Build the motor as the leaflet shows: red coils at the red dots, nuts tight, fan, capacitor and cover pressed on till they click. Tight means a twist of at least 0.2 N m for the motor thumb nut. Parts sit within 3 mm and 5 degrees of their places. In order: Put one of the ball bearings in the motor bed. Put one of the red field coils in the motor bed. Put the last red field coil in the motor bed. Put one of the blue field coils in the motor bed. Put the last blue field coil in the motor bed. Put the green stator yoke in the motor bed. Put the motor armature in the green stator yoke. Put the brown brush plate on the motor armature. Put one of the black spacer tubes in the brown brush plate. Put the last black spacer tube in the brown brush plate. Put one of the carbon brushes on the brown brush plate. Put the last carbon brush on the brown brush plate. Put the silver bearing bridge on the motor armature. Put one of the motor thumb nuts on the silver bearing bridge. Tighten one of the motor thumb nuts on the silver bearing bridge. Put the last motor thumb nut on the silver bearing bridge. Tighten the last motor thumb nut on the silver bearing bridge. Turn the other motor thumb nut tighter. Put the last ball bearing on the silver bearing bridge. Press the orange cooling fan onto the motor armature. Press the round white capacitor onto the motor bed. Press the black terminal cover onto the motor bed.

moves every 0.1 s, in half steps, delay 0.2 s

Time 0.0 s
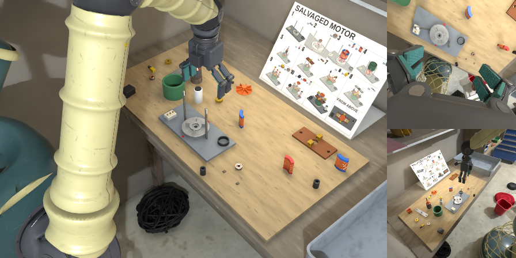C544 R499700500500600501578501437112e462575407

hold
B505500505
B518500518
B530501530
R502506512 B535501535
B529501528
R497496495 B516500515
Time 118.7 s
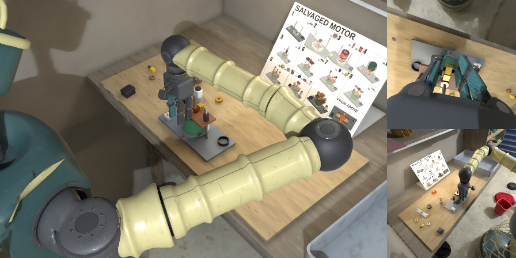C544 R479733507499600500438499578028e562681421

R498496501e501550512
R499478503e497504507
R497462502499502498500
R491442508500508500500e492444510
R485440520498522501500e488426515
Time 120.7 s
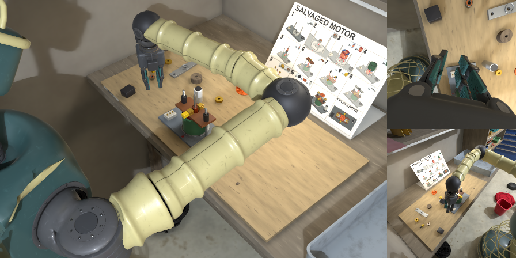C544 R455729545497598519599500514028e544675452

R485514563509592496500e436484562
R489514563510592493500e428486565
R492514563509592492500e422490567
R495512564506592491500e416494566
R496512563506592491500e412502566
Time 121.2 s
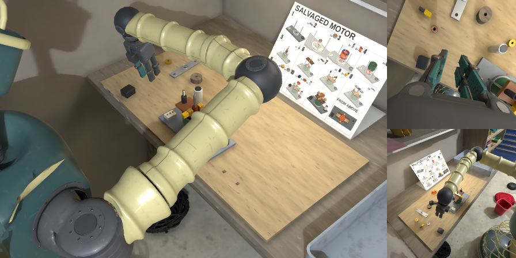C544 R451733562518596520574500433028e528670469

R496512563505592489500e408510564
R498512562502592489500e396492560
R498514562499592488500e381474556
R499510563499590488500e375486555
R499510556499584491500e386512550
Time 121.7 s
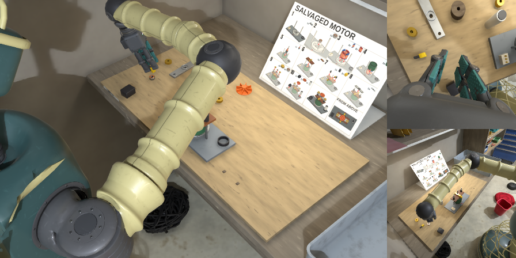C544 R450736579535594498497499400028e503670486

R500510553497580492500e385524541
R500516546498566494500
R496522537498550494500
R498520523499530496500
R501510509
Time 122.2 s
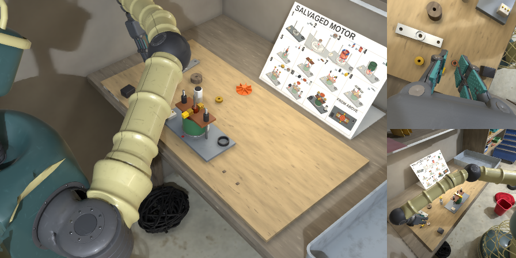C544 R450739594529590469428499430028e472674499

hold
hold
hold
hold
hold
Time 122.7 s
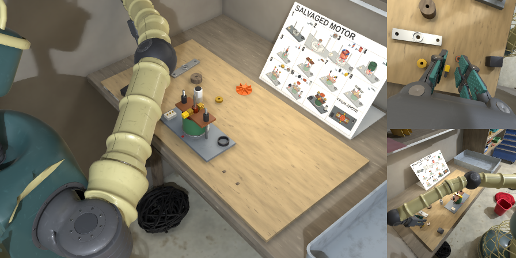C544 R450742597526590465420500441028e465679501

R502500499
hold
hold
hold
R502516499
R502532499
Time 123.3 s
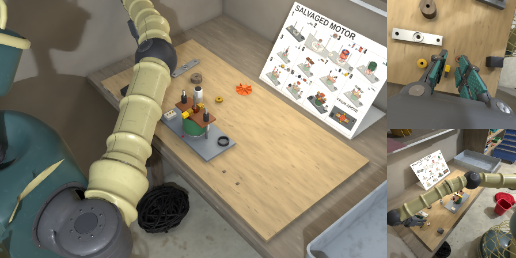C544 R450742597526590465420500440028e465679501

R502544499
R502544499
R501536497
R502528499e506520501
R500516500
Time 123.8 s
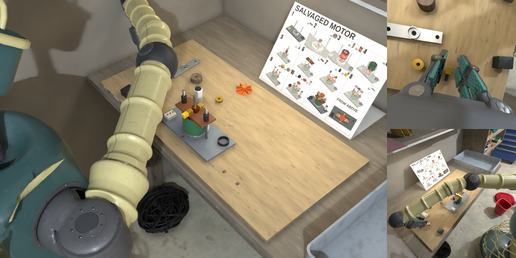C544 R450751596526590464420500440028e465683502

hold
hold
hold
R500500500
hold
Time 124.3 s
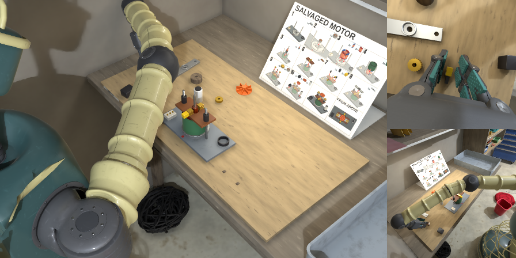C544 R450754596526590465420500440028e466685502

R500500500500500500472
hold
hold
hold
hold
hold
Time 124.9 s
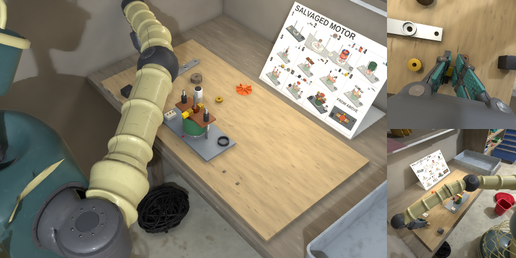C544 R450754596526590465420500440013e466685502

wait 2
R506480491500494500500
R515462480500488500500
R534458461501476502500
R549468443499462503500e609432458
R560468428498452501500e623432446
R568464418498444501500e626426433
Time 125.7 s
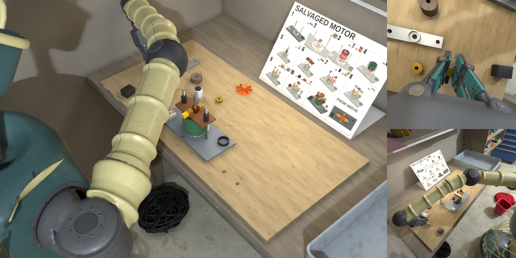C544 R454749592530590468426501432013e475677499

R572460411498438501500e626420418
R575458407497438502500e622428409
R576460408497438502500e617440402
R577460410498436501500e615448392
R576460408498436501500e611456382
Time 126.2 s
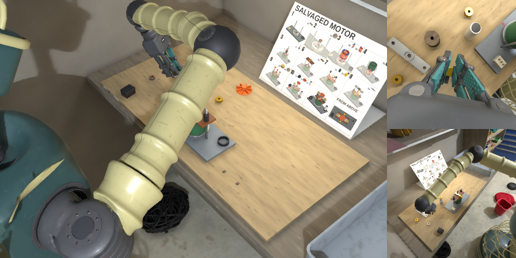C544 R470740573542590486465501406013e509656479

R575458407497436499500e606464374
R574460409497438499500e601474367
R571462412498438501500e596484359
R565470418498444501500e586498363
R559490427498454501500e571512380
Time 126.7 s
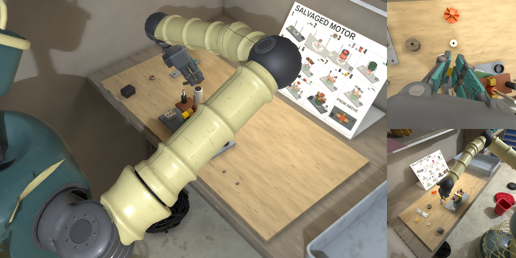C544 R492728545542590514530501405013e538645446

R545514446498468501500e552520412
R525534469499484498500e529524457
R508536490499496498500
R500522500
hold
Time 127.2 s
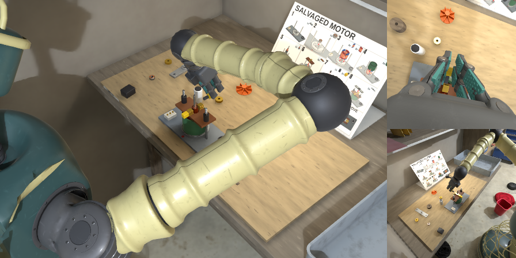C544 R505728528534590528563501422013e554648419

R499500498
hold
R499500498
R497500495
R493500493
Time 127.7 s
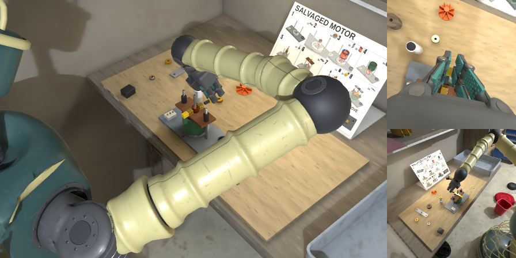C544 R505731528534590527562500422013e555649419

R493502493
R493500493498500501500
R494500494
R492498496
R491500494
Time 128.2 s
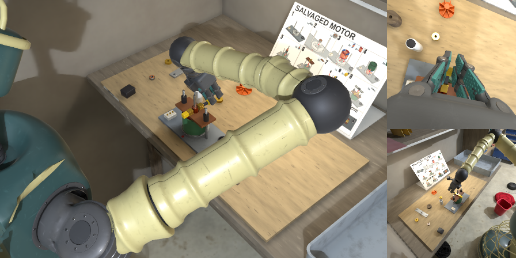C544 R504731526534590527562500422013e555649419

R490500492
R490498492
R489498491
R487500492
R491500494
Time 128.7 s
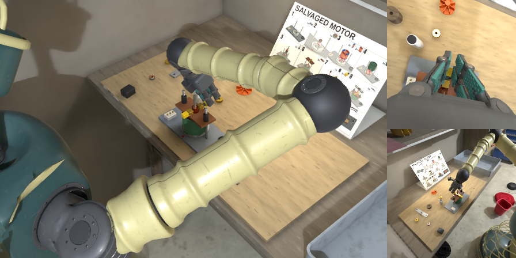C544 R502731525534590527562500422013e554648419

R495498496
hold
hold
hold
hold
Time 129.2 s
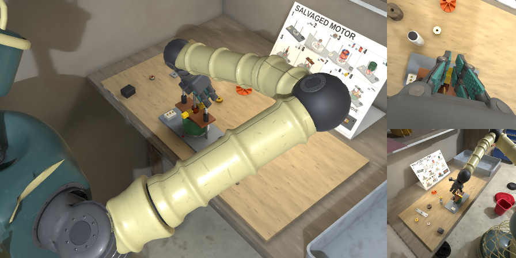C544 R500731523534590527562500422013e554647419

hold
R497498499
hold
hold
R498498501500500500515
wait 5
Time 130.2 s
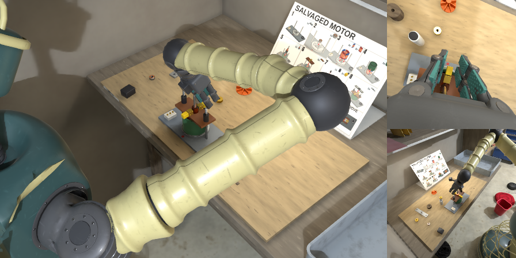C544 R500731523534590527562500422028e554647419

R499480498500500500518e503498493
R498460504e500490493
R492454524499500503500
R486464551496498505500
R477490580491496508500e471504565
R470518599489496512500e467522587
